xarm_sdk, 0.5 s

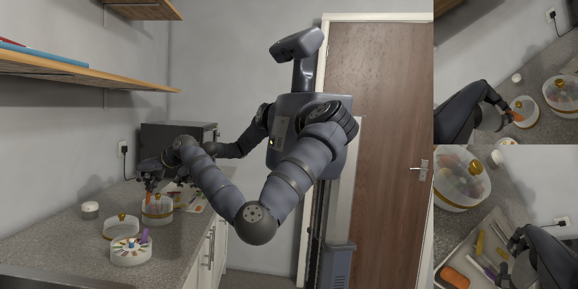R 396 -337 92, -11 -34 -93, 97 -26 -2, 15, tips 17 26 106, 17 68 108, 6 44 74, -10 40 66, -21 39 60. L 546 -25 188, 16 -26 -95, -80 53 -28, 0, tips 15 -38 125, 16 -53 126, 6 -44 65, -10 -42 58, -22 -41 53. Base. Camera 491 898 463, -17 -98 -13, -98 17 5
right.set_servo_cartesian([396.2, -336.6, 92.3, -178.9, 20.8, 75.3])
right.set_gripper_position(135)
right.move_thumb(16.9, 25.7, 105.9)
right.move_index(17.0, 68.4, 107.7)
right.move_middle(6.5, 43.6, 74.3)
right.move_ring(-9.8, 39.8, 65.8)
right.move_little(-21.3, 39.3, 59.7)
left.set_servo_cartesian([545.8, -25.4, 187.5, -163.6, -6.8, -125.3])
left.set_gripper_position(0)
left.move_thumb(15.1, -38.3, 125.0)
left.move_index(16.5, -52.7, 126.0)
left.move_middle(6.4, -43.9, 65.3)
left.move_ring(-9.9, -42.3, 57.8)
left.move_little(-21.8, -41.4, 53.1)
base.move(0.0, 0.0, 0.0)

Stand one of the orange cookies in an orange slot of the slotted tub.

right.set_servo_cartesian([354.5, -412.9, 56.9, -183.0, 41.5, 66.6])
right.set_gripper_position(137)
right.move_index(16.8, 68.4, 107.7)
right.move_middle(6.5, 43.6, 74.4)
right.move_ring(-9.9, 39.2, 65.1)
right.move_little(-21.1, 39.2, 59.8)
left.set_servo_cartesian([583.4, 15.9, 171.4, -172.9, -3.5, -89.8])
left.move_thumb(16.7, -47.1, 122.5)
left.move_index(17.9, -43.8, 123.0)
left.move_middle(6.3, -43.9, 65.2)
left.move_ring(-9.9, -42.4, 57.5)
left.move_little(-21.2, -40.6, 53.9)
